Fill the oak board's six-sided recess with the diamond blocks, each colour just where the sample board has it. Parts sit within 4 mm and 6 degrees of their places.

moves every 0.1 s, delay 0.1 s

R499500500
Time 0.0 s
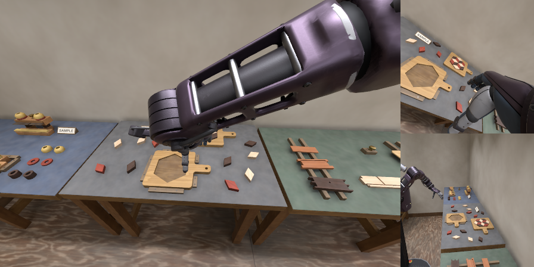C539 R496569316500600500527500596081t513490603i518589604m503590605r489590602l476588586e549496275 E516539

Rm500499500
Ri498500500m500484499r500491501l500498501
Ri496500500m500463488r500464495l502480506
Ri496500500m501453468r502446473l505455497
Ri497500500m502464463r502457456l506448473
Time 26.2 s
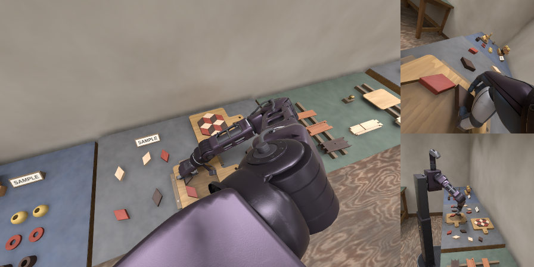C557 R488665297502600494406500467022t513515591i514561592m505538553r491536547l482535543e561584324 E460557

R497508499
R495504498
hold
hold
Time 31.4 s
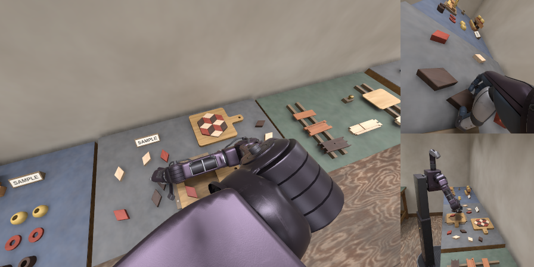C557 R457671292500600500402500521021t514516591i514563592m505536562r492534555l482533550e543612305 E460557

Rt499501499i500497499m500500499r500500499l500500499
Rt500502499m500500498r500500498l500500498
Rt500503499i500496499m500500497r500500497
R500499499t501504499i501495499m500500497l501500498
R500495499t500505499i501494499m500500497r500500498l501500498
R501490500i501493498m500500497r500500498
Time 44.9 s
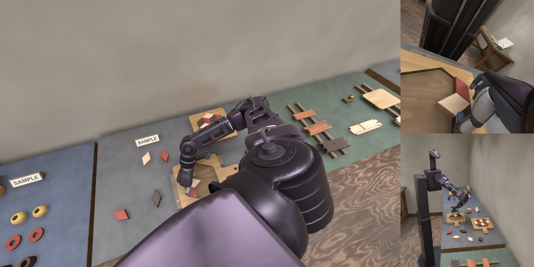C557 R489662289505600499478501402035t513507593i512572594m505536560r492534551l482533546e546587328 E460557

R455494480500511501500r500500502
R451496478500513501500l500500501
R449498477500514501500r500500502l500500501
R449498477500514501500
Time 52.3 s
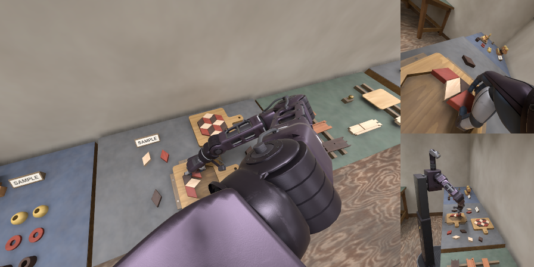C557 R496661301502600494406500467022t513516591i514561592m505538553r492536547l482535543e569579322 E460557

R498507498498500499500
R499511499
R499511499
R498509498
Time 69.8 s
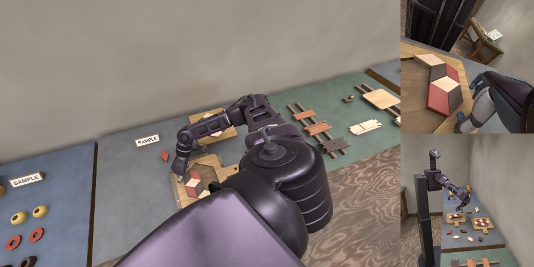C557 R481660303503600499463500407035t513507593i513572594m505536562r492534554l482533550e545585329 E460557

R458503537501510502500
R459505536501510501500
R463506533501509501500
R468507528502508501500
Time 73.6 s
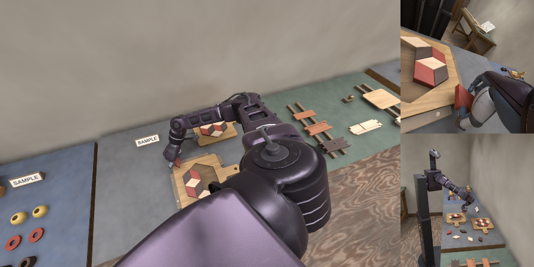C558 R476658312502600500456501410021t514515591i514561592m505536554r492534549l482533544e539585331 E460557

R549498465498489498500
R549500465499489498500
R547502466499489498500r499501499l500501500
R542504470499490498500
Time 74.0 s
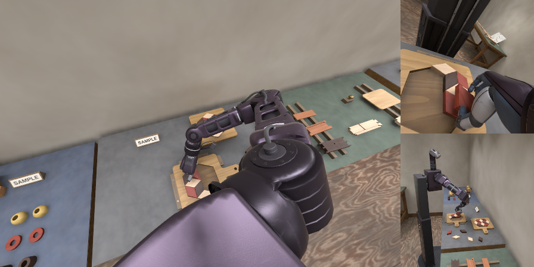C557 R496658299504600499470500405021t514515591i514561592m505537553r492535548l482534543e553581329 E460557

R536506474499492498500
R526507481500494498500
R516507488500496499500
R508505493
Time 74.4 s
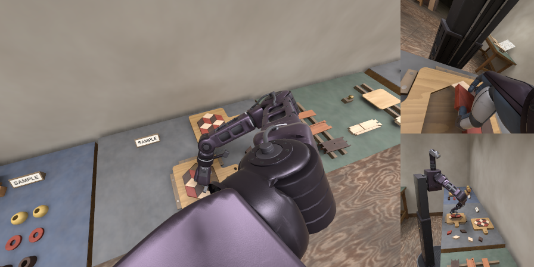C557 R509660290506600499481500402021t514515591i514561592m505537553r491535547l482535543e561580327 E460557

R503503497500499499500
hold
hold
hold
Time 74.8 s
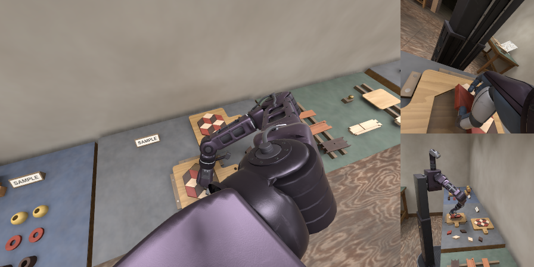C557 R511661289507600499482500402021t514515591i514561592m505537553r491535547l482535543e561580326 E460557

hold
hold
R498500500
hold
hold
R500500499
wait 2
R500507499500499501500
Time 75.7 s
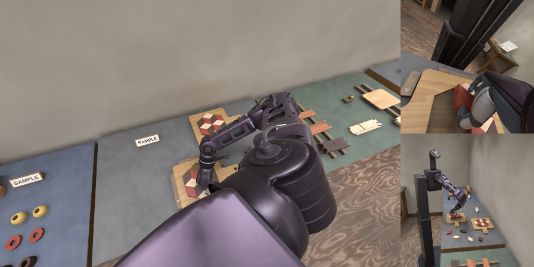C557 R511661289507600499482500402021t514515591i514561592m505537553r491535547l482535543e561580326 E460557

R500514499500499502500
R499514498500499502500
R498509498
R498505497
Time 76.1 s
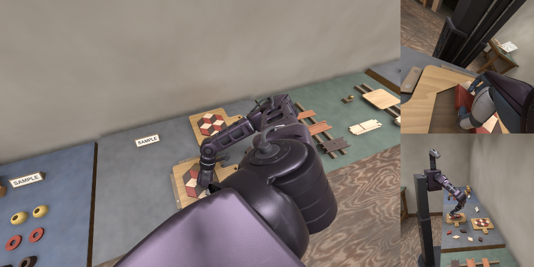C557 R511665289505600499483500401021t514515591i514561592m505537553r491535547l482535543e560582325 E460557

R497503496
hold
hold
Rt499508497r500501500
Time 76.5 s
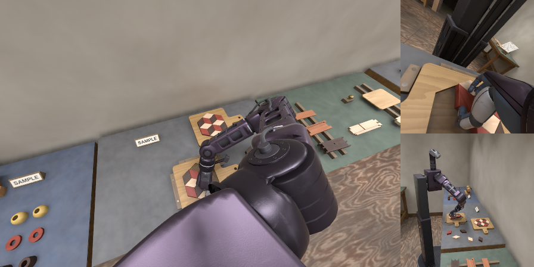C557 R510667288505600499483500401021t514515591i514561592m505537553r491535547l482535543e559584325 E460557

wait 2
R499501499t499504499i501496499
Rt500500501i500499500r500499500
Rt500498500i500502500
R499499499t499496500i499505500
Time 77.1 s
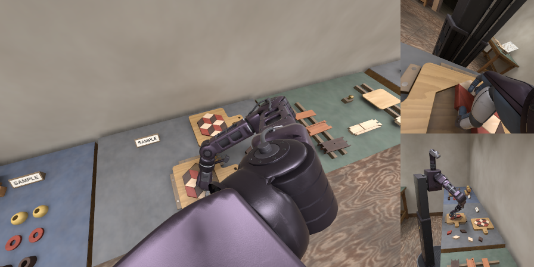C557 R510667288505600499483500401022t514515591i514561592m505537553r491536547l482535543e559584325 E460557

R499494499t499493500i499509500m500499502r500500501l500500501
R499489500t499495500m500500505r500499503l500499503
R499487500t498498500m500499506
R497486499t499500499m500499506r500499505l501499504e502492504
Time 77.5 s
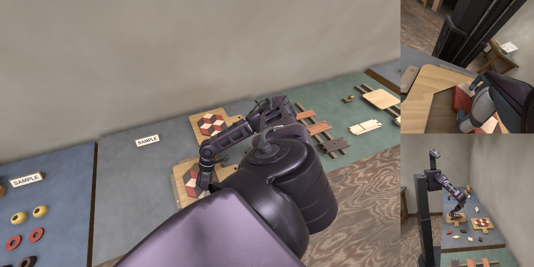C557 R510665288505600499483500401031t513509592i513569592m505537555r491535549l482534544e560583325 E460557

R491481498500500501500m500500505l500500503e500491505
R485476498500500503500t501500499r500500504e499491505
R482477498501500504500r500500502l500500501
R482481497501500503500r500500502l500500501
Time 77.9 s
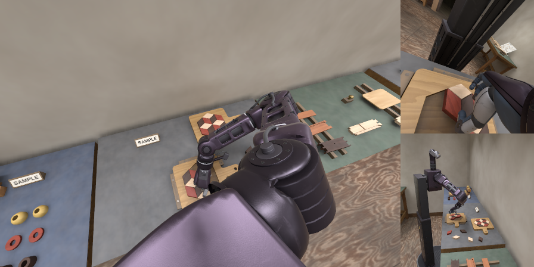C557 R507658287503600499483500401031t512509591i513570592m505536562r491534554l481534548e560580327 E460557

R486489498
R493495498
R497498499l501500501
hold
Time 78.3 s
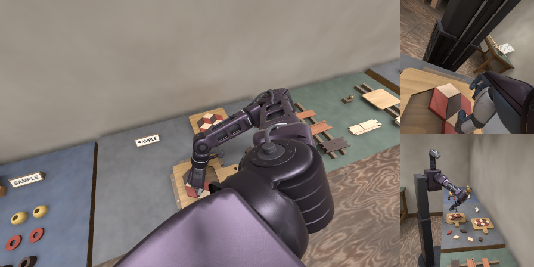C557 R502652287500600500483500401031t513509591i513570592m505537562r491534555l481534549e558579328 E460557

hold
Rl500499500
hold
B498498498
B492491491
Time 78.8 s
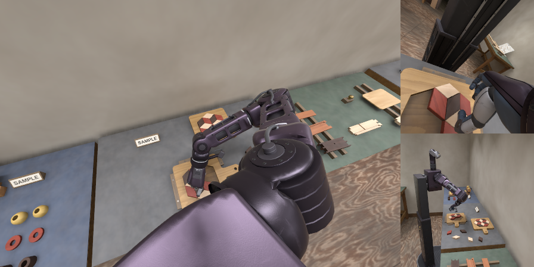C557 R502652287500600500483500401031t513509591i513570592m505537562r491534556l482533550e558579328 E460557

B482482481
R503500499500500501500 B472472470
B465465462
B460460457
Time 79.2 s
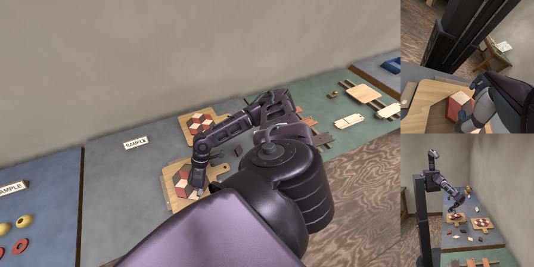C558 R503652287500600500483500401031t513509591i513570592m505537562r491534556l482533550e556579328 E460557

B456456453
B453455451
B455456452
B458460456
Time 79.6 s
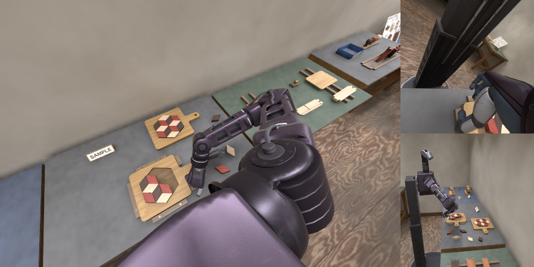C558 R502652287500600500483500401031t513509591i513570592m505537562r491534556l482533550e553579328 E460557

B464464462
B472472470
B481480479
B490490489
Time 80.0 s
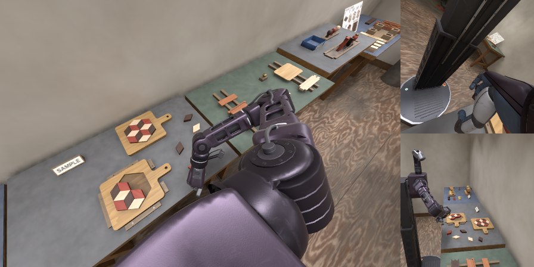C557 R500652287499600500483500401031t513509591i513570592m505537562r491534556l482533550e554579329 E460557

hold
hold
hold
hold
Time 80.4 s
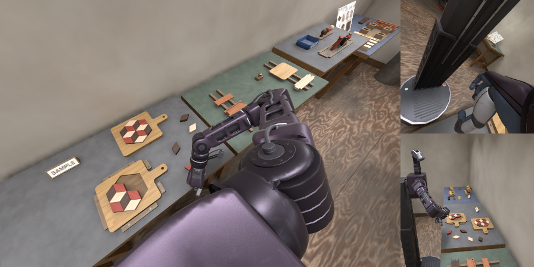C557 R501652287500600500483500401031t513509591i513570592m505537562r491534556l482533550e558579328 E460557

hold
hold
hold
hold
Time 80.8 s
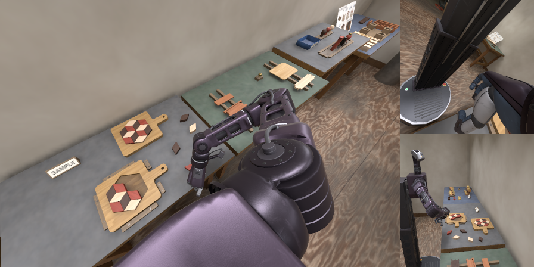C557 R501652287500600500483500401031t513509591i513570592m505537562r491534556l482533550e558579328 E460557

R499499504t500498502i500502502
R500499511t501497502
R500499521500502500500
R500500531500503500500
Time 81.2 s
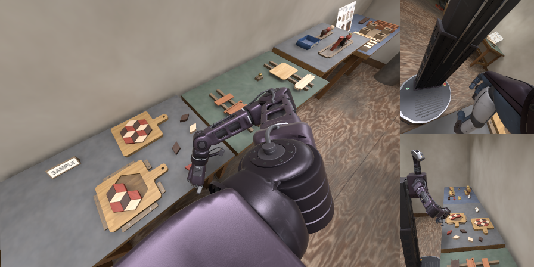C557 R502652290500600500483500401034t513507592i513572594m505537562r491534556l482533550e559578328 E460557

R500502541500505500500t499500500
R499504548500507500500
R499506551501509500500
R499507552501509500500
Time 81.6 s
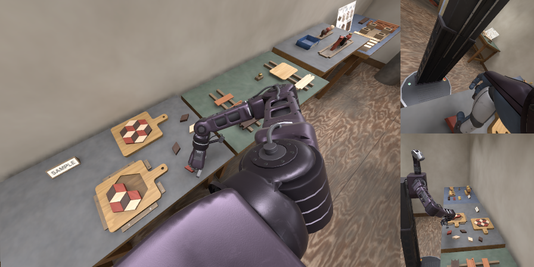C557 R501653307500600499475499403035t513507593i513572594m505537562r491534556l482533550e560575329 E460557

R500510551501509500500
R500514549500509499500
R500518542500508499500
R500520533501506500500
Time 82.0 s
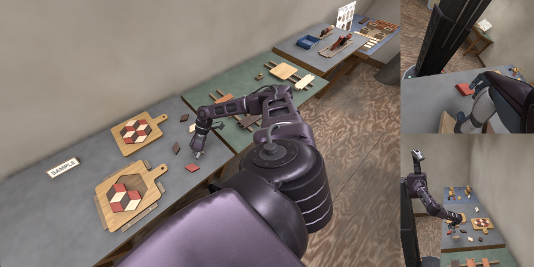C558 R501658328500600499463499407035t513507593i513572594m505537562r491534556l482533550e558576329 E460557

R499518520501504500500
R499515509501503500500
R500509503
R500505500501501500500
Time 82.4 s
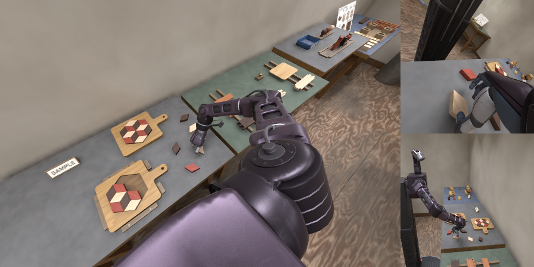C558 R501665335500600499458499409035t513507593i513572594m505537562r491534556l482533550e552581329 E460557

hold
hold
hold
R499508501t500506498i500495498
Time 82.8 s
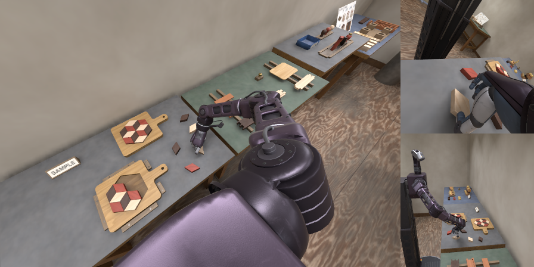C558 R501666335500600500457500410035t513507593i513572594m505537562r491534556l482533550e552582329 E460557

R498515503500499500500
R497515502e487508500
R498508500t501506499i501497499
Ri501495500
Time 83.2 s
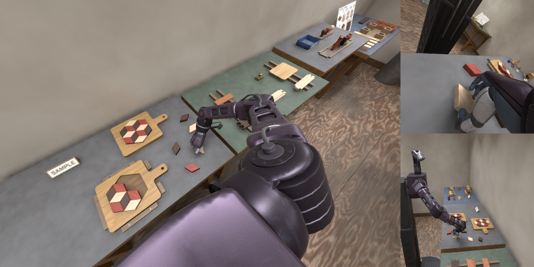C558 R501671336500600500458500409027t513513591i513567592m505537562r491534556l482533550e548585328 E460557

R500500499i501495500
Ri500495500
Rt500498500i500499499
Rt499501500i500497499m500500499r500500499
Ri501497499m500500497r500500497l501500498
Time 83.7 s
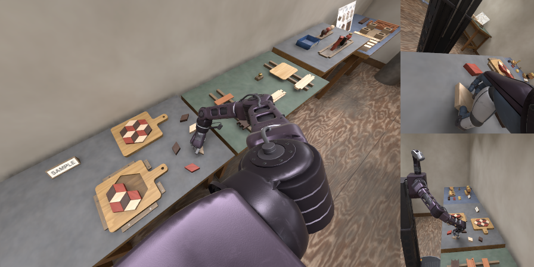C557 R501671336500600500458500409022t514515590i514563591m505537562r491534556l482533550e548585329 E460557

Rt500504499i500496499
R499499499t501504499i501495499m500500497
R498494498m500500497r500500498l500500498
R495489497t501505499
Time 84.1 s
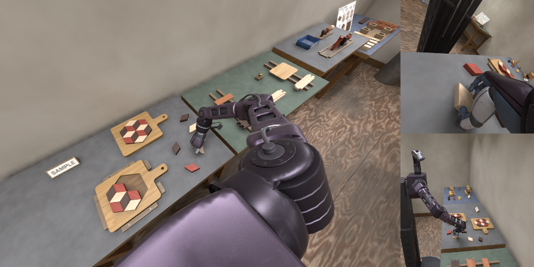C558 R501671336500600500458500409021t514516590i514562591m505537559r492534553l482533548e548585329 E460557

R486483493500504499500t500506499i500494499m500500498r500500498
R476480488500509499500t500507498i501493498m500500498r500500498l500501498
R463480482499516499500
R454483479499522500500t500508498i501492498m500500498r500501498
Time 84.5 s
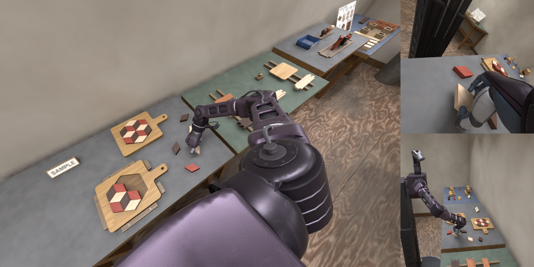C558 R494664333501600500451501413021t514516591i514562592m505537556r492534551l482533545e549582330 E460557

R449487477499525500500r500501498l500501498e489498504
R447489476499526499500
R448492476499525499500i501492497m500501498r500501498
R448494476499526500500
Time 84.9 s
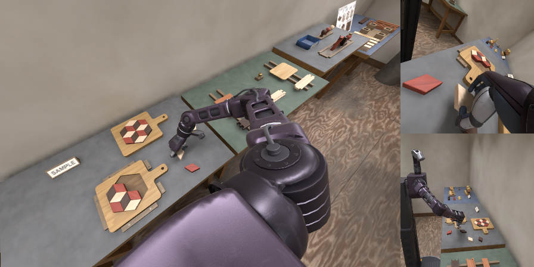C558 R474659324502600499424501435021t514516591i514562592m505537554r492535548l482535543e545581331 E460557

R449496476499526500500
R449496475499526500500
R448497475498525500500
R447498475498526500500
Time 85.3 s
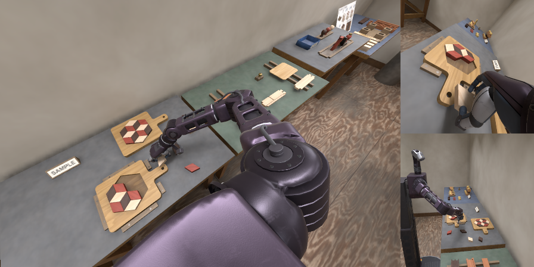C558 R453658314502600497406500465021t514516591i514562592m505538553r492535547l482535543e534584332 E460557

R447500476499526500500
R448501477500526500500
R448502476499527500500
R450504477499526500500
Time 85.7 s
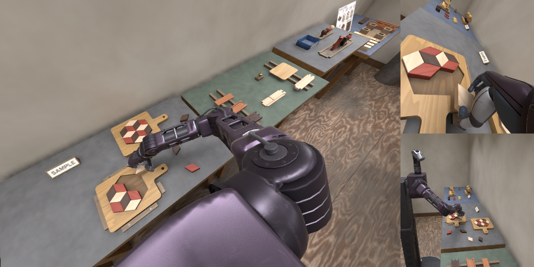C557 R432658305500600495400500499021t514516591i514562592m505538553r492535547l482535543e519595324 E460557

R454505479499524500500
R461506482500521500500
R472507487500516500500
R483507491500511500500
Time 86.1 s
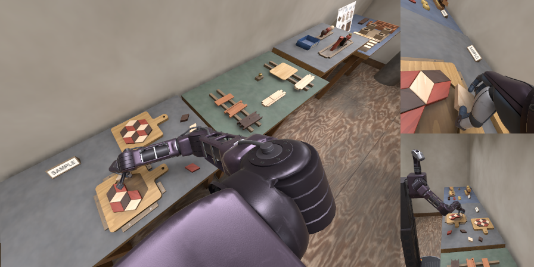C557 R414659296498600493405500530021t514516591i514562592m505538552r492535547l482535543e504604310 E460557

R492506496
R497504498
hold
hold
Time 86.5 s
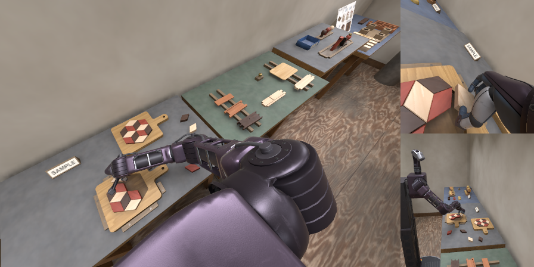C557 R410661295497600493407500536021t514516591i514562592m505538552r492535547l482535543e499606304 E460557

hold
hold
hold
R501500499500501500500
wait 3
R500504500499499500500
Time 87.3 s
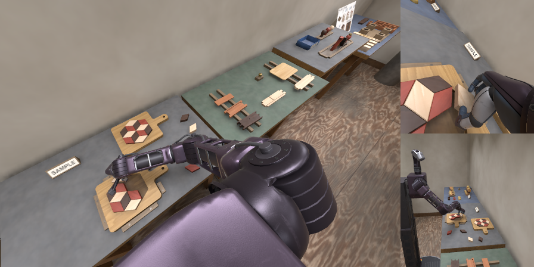C557 R411662295497600493407500537021t514516591i514562592m505538552r492535547l482535543e499606304 E460557

R501508500497499501500
R500509498
R498505496
R497502496
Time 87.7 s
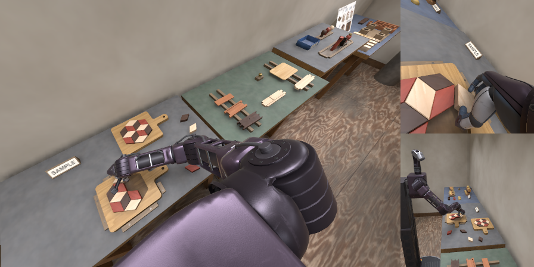C557 R411664295496599490407500536021t514516591i514562592m505538552r492535547l482535543e499607304 E460557

R498501496
R499504497
R499506498
R499507499
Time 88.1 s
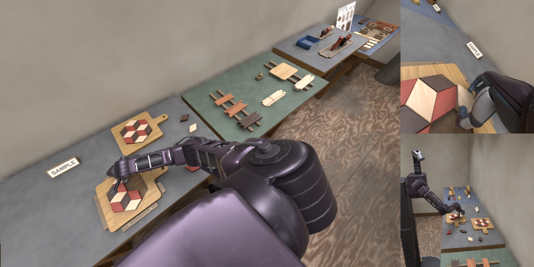C557 R410666294496599490407500536021t514516591i514562592m505538552r492535547l482535543e498607303 E460557

R499506499
R499504499
R500503498
hold
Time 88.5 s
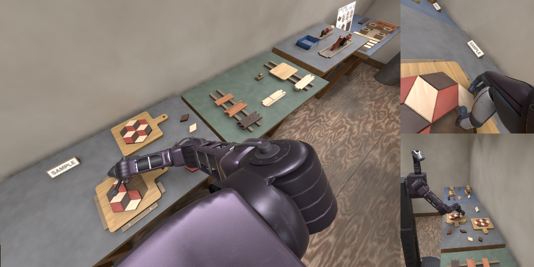C557 R410668294496599490407500536021t513516591i514562592m505538552r492535547l482535543e498607302 E460557

hold
R499500499
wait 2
Rt500504499i501496499
Rt501500500i500499500
R500495498t500498500i500502500e500497505
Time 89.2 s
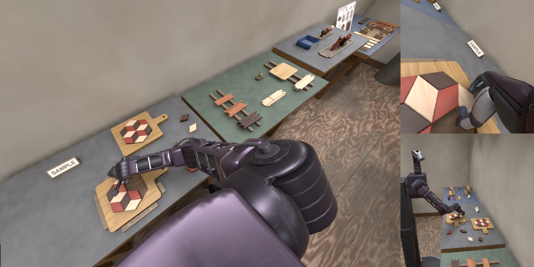C557 R410668294496599490407500536021t513516591i514562592m505538552r492535547l482535543e498608301 E460557

R501489499t498496500i499505500
R504487506500501500500t499492501i499510502m500499502r500500501l500500501
R509489514500503500500t499493502m500499506l500499503
R517491524500505499500m500498506r500499505
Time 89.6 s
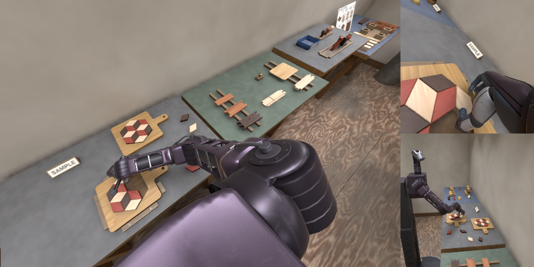C557 R411665295496599490407500536028t512512591i513567593m505538553r492535548l482535543e499606304 E460557

R525492533501508499500m500499506r500499504l501499504
R530494540501510499500m500500504l501499503
R532496543502511499500m500501503r500500502l501499503
R532497545502511499500e529494518
